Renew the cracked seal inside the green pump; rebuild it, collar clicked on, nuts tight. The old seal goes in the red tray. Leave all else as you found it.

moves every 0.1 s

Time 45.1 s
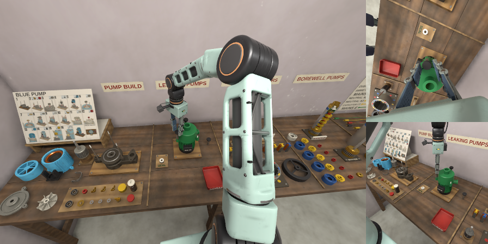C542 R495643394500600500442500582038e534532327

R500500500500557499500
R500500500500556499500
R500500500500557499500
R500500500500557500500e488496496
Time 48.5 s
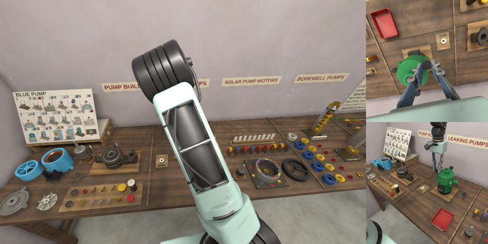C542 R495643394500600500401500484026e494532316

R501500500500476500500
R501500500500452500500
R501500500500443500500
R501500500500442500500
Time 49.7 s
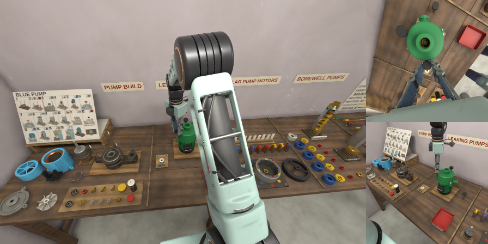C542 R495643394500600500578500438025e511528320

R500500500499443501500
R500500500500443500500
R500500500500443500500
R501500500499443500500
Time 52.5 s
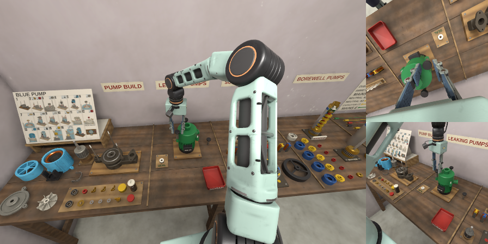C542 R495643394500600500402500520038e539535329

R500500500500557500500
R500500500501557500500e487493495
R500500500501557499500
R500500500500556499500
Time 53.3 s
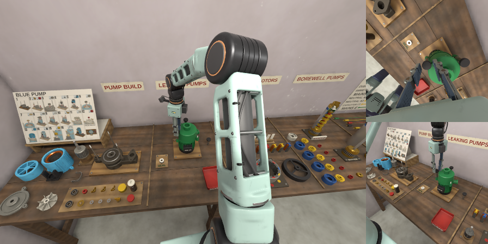C542 R495643394500600500524500597038e526529324

R499501500500558500500
R500500500500557499500
R500499500500556499500
R500500500500556500500
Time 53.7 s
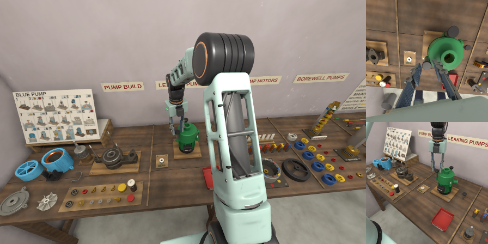C542 R495643394500600500594500534038e519528322

R500501500500557500500
R500500500500556499500
R500500500500557499500
R500500500501558500500
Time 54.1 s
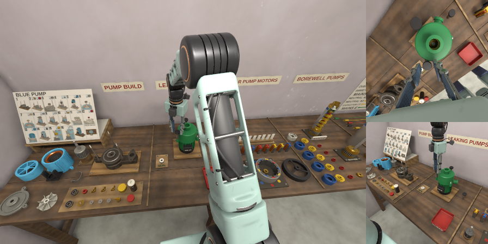C542 R495643394500600500587500450038e512528320

R500500500501556500500
R500500499500556499500
R500501500500557499500
R500501500500557500500
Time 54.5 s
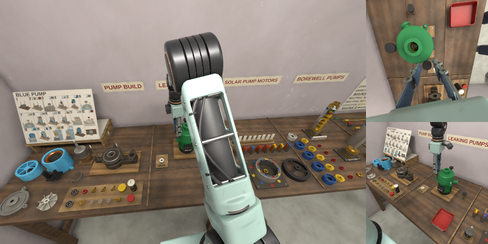C542 R495644394500600500519500402038e505529319

R500500500500558500500
R500500500500557500500
R500500500501556499500e488503496
R500500500500556499500
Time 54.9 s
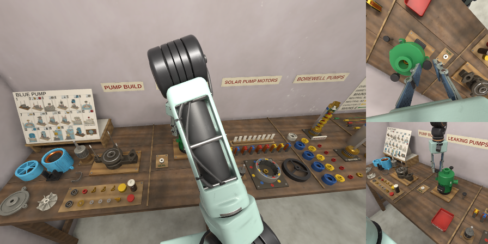C542 R495643394500600500438500422038e499530317

R500500500500558500500
R500500500500554500483
R500500500500533499500
R500500500500511499500
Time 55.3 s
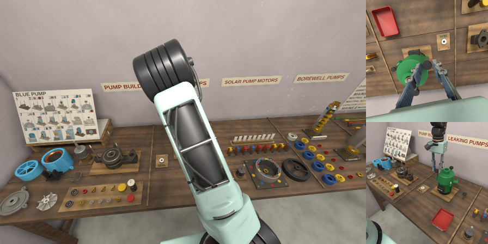C542 R495643394500600500402500482029e494532316

R500500500
hold
hold
R500500500500500500492
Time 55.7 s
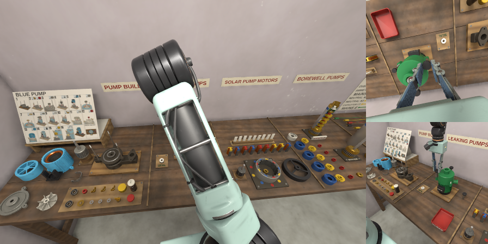C542 R494643394500600500401500483026e493532316

hold
hold
hold
hold
R501500500500476500500
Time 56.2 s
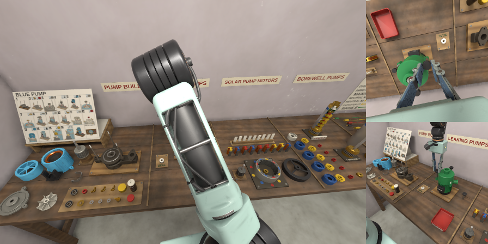C542 R494643394500600500401500484026e493532316

R501500500500452500500
R501500500500443501500
R501500500500444501500
R501500500500443500500
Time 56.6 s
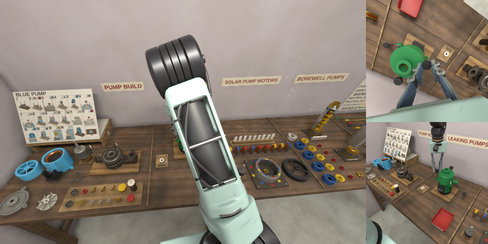C542 R495643394500600500442500418026e500530317

R501500500499443500500
R501500500499443500500
R501500500499443501500
R501500501499444501500
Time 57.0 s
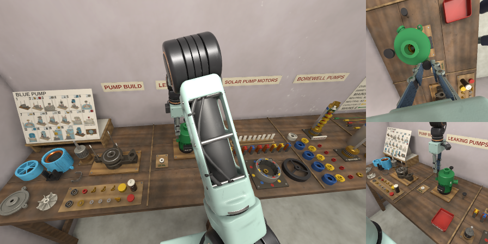C542 R495643394500600500525500403026e507528319

R501500501499443500500
R501500501499442500500
R501500501499443500500
R501500501500443500500
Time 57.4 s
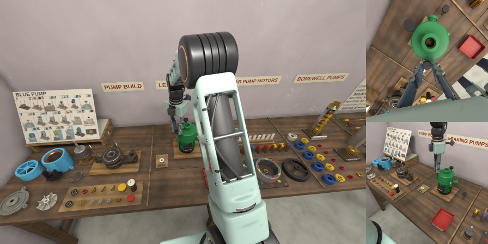C542 R495643394500600500590500456026e513528320

R501500501500443500500
R500500501500443500500
R500500501499444500500
R500500501499444500504
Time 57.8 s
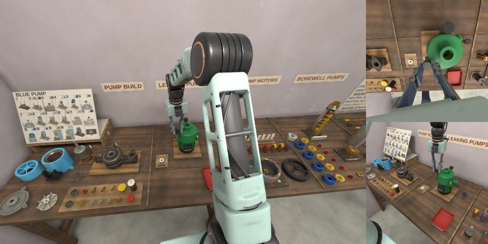C542 R495643394500600500595500531026e520528322

R500500501500444501500
R500500501500443501500
R500500500500443500500
R500500500500444500500
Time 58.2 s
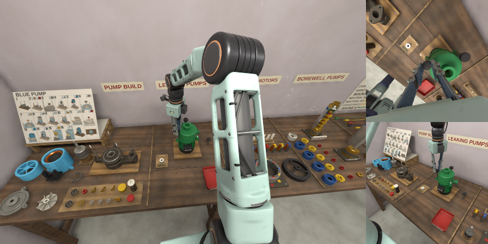C542 R495643394500600500528500596026e526529324

R500500500500444501500
R500500500499443501500
R500500501499443500500
R500500500500443500504e519507507
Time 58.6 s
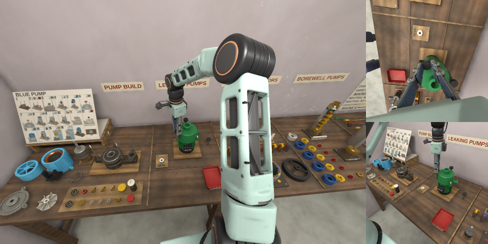C542 R495643394500600500446500584025e533531326

R500500500500444500500
R500500501499444501500
R500500501499442501500
R500500501500443500500
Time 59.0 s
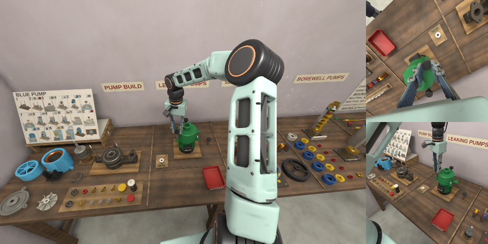C542 R495643394500600500401500513025e541535329

R500499501500448500500
R500497501500467501500
R500495501
hold
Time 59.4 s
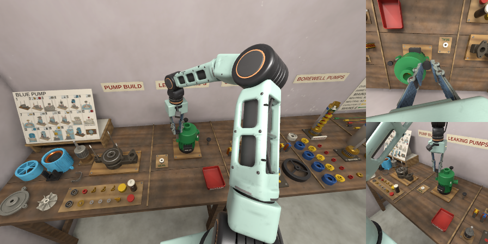C542 R495643393500600500407500463025e545538330

hold
R500497501
R500499501500500500513
R500500501
hold
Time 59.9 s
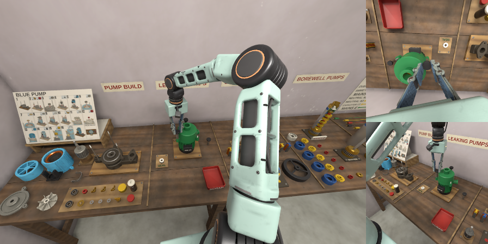C542 R495643394500600500407500462025e545538331

hold
hold
R500500499500501500500
R500500499500505500500
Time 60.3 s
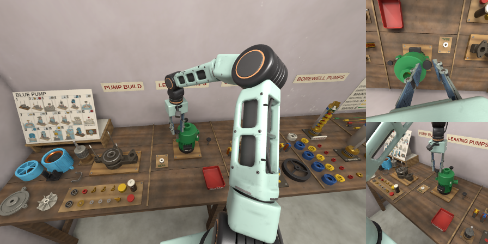C542 R495643394500600500407500463038e545538331

R500500499500525500500
R500500500500546500500
R499500500500555500500
R500500500500558500500
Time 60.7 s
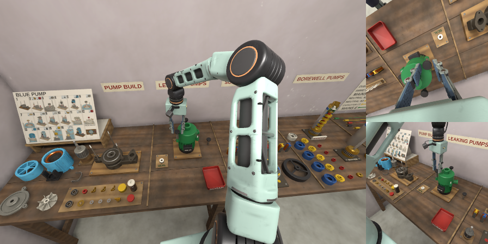C542 R495643394500600500402500520038e540535329

R500500500500557499500
R500500500500553499483
R500500500501534500500
R500500500500512500500
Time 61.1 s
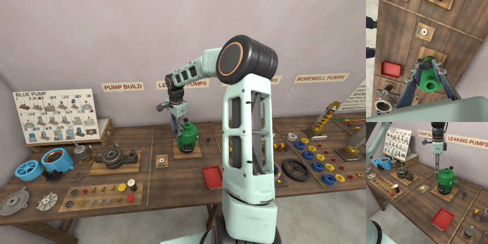C542 R495643394500600500437500578033e534532327

hold
hold
hold
R500500500500496500492
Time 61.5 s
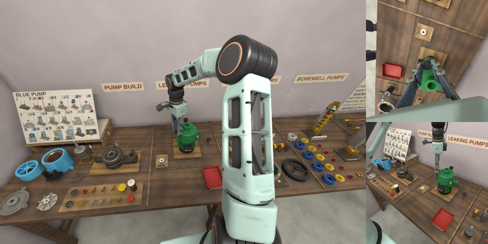C542 R495643394500600500440500580027e534532327

R500500500500476500500
R500500500500454500500
R500500500500444500500
R500500500500442500500
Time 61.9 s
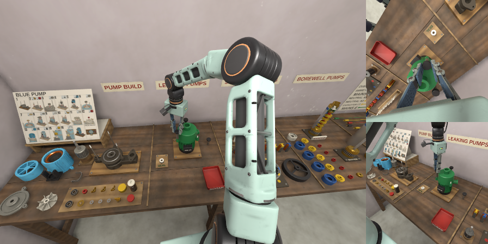C542 R495643394500600500406500534026e538534328

R500499500500443500500
R500499500500447500500e518511506
R500498500500466501500
R500496500
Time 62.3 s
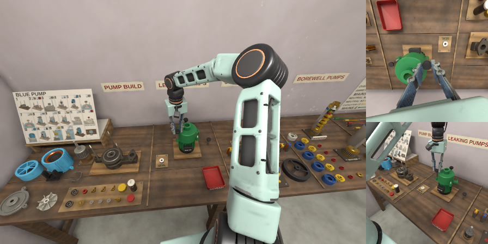C542 R495643394500600500407500464026e545538330

hold
hold
R500500500
hold
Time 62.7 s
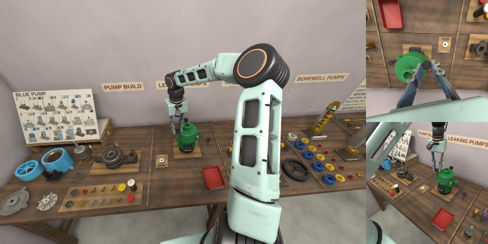C542 R495642394500600500407500463026e545537330

R500498500500502500500
R499493500500515499500
R498489500500529499500
R494490501500540500500
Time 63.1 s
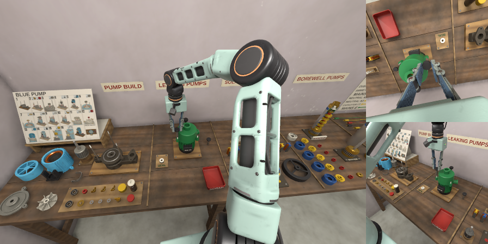C542 R494639394500600500400500493026e543535329

R489495503500546500500
R484502505500548500500
R479508506500549499500
R478514506501549499500
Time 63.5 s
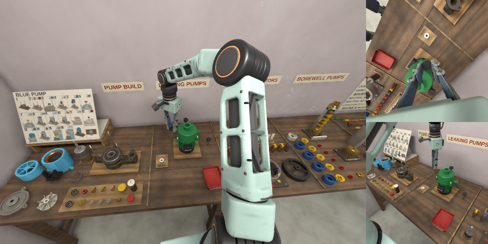C542 R486640396501600499421501562026e533535329

R478520505501548500500
R479525504501549501500
R482527505501549500500
R485528504500550500500
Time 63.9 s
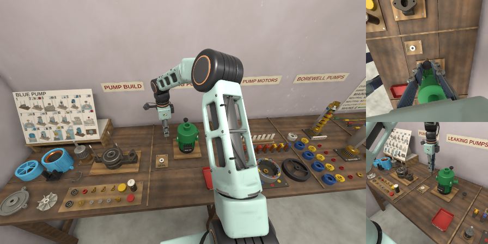C542 R478652398500600500484500599026e521539333

R488529503501549500500
R491531502501549500500
R493531501501548500500
R496531501500549500500
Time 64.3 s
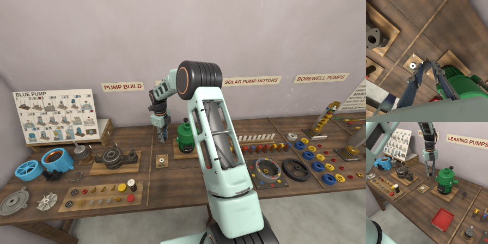C542 R474664399500600500547500588026e511545335

R497531501500549500500
R499528500501549500500
R500524500501546500500
R500519500501534500500
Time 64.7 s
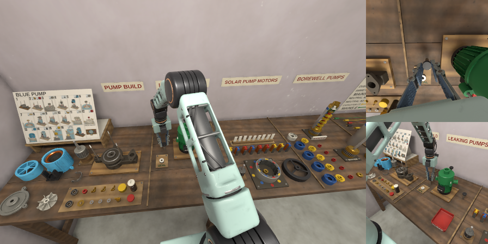C542 R473677399500600500596500527026e503552337

R500515500500521500500
R500507500500509500500
R501502500
hold
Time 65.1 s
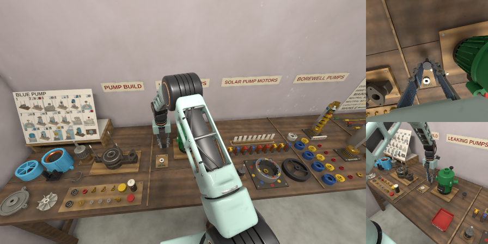C542 R473680399500600500599500515026e501554337

hold
R500501500500500500514
hold
R500500500
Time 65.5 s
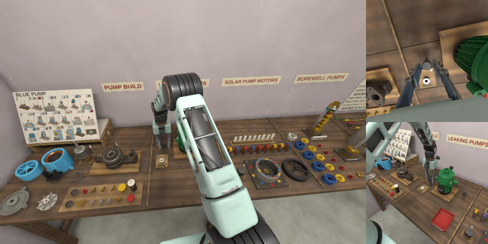C542 R473680399500600500599500515039e501554337

hold
hold
hold
R500487500500514500500
R501474501500529499500
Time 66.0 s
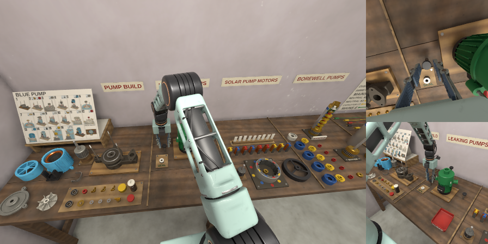C542 R474678399500600500600500507041e501552336

R502464501500540499500
R504460503500548500500
R508459505500552500500
R513459508500553500500
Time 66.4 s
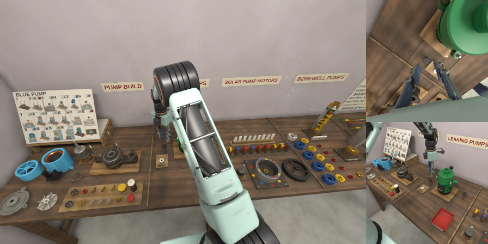C542 R475663400500600500586500450040e498544329

R516461510500552500500e502487491
R520463513500553500500
R525467516500554500500
R527472517500552500500
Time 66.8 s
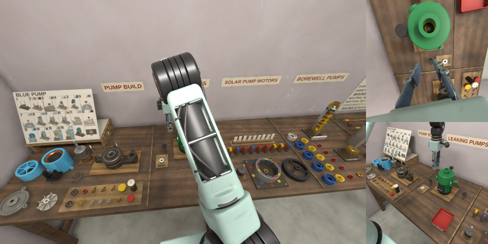C542 R484645406500600500513500401041e498539326

R531477520500552500500
R533482521500552500500
R534490521500553499500
R532497520500553499500
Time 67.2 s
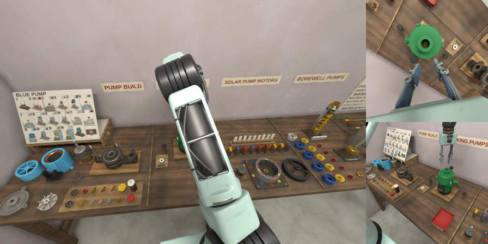C542 R499637414500600500438500422041e500543330

R525505516500553500500
R518512511500551500500
R508517505500539499500
R502517502501526499500
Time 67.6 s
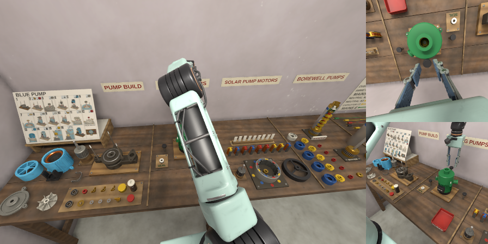C542 R507641419500600499402500483041e500550335

R500511500501513500500
hold
hold
R500500500
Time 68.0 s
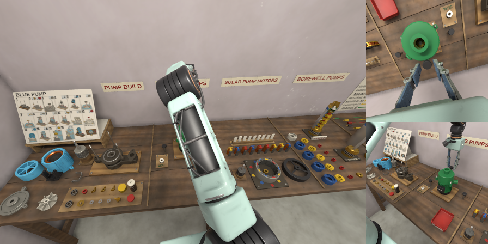C542 R507644420500600500400500494041e499551335

hold
R500501499
R500502498500500499480
hold
hold
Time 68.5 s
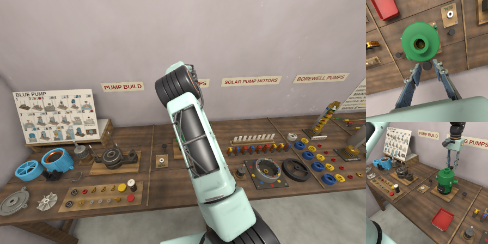C542 R507644419501600500400501494034e499550334

hold
hold
hold
R501500500500496500492
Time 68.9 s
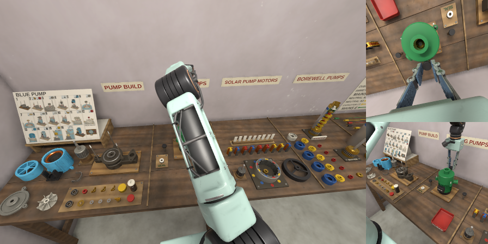C542 R507644419501600500400501494027e499550334

R501500500499476500500
R501500500499455501500
R500500500500445501500
R500500500500443501500
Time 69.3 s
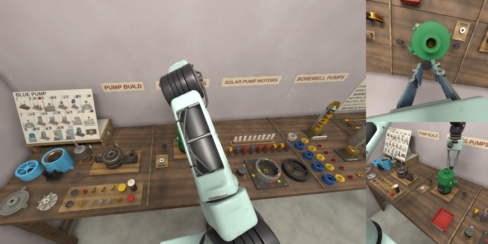C542 R507644419501600500419501441027e502549335

R500500500499443501500
R500500500499444501500
R500500500499443501500
R500500499499443501500
